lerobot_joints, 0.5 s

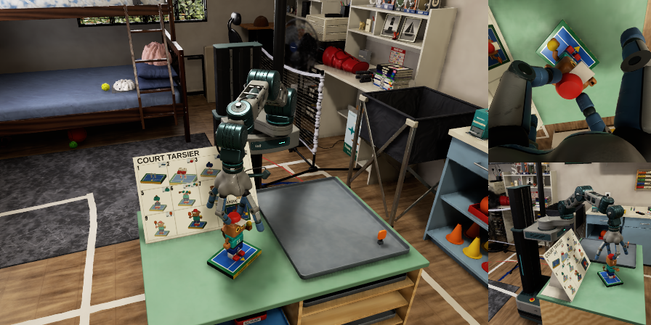R joints -22 60 53 57 -1 69 18, 621 -255 178, 2 0 -100, 57 -82 1, 37, tips 0 -28 156, 98 0 156, 0 28 156, -97 0 156. Torso joints 583. Base. Camera 1481 -499 839, -84 27 -47, 31 95 0
{"j1.pos": -21.8, "j2.pos": 60.1, "j3.pos": 52.8, "j4.pos": 57.5, "j5.pos": -1.3, "j6.pos": 68.9, "j7.pos": 18.0, "grip.pos": 23, "thumb_x.pos": 0.0, "thumb_y.pos": -28.3, "thumb_z.pos": 156.3, "index_x.pos": 97.7, "index_y.pos": 0.0, "index_z.pos": 156.0, "middle_x.pos": 0.0, "middle_y.pos": 27.7, "middle_z.pos": 156.0, "ring_x.pos": -97.0, "ring_y.pos": 0.0, "ring_z.pos": 155.7, "t1.pos": 583.2, "forward.pos": 0.0, "left.pos": 0.0, "turn_left.pos": 0.0}

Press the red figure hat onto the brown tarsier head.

{"j1.pos": -21.7, "j2.pos": 60.0, "j3.pos": 52.6, "j4.pos": 57.4, "j5.pos": -1.3, "j6.pos": 69.2, "j7.pos": 18.0, "grip.pos": 14, "thumb_x.pos": 0.0, "thumb_y.pos": -22.1, "thumb_z.pos": 154.5, "index_x.pos": 97.5, "index_y.pos": 0.0, "index_z.pos": 156.1, "middle_x.pos": 0.0, "middle_y.pos": 17.7, "middle_z.pos": 152.2, "ring_x.pos": -97.0, "ring_y.pos": 0.0, "ring_z.pos": 155.6, "t1.pos": 583.4, "forward.pos": 0.0, "left.pos": 0.0, "turn_left.pos": 0.0}
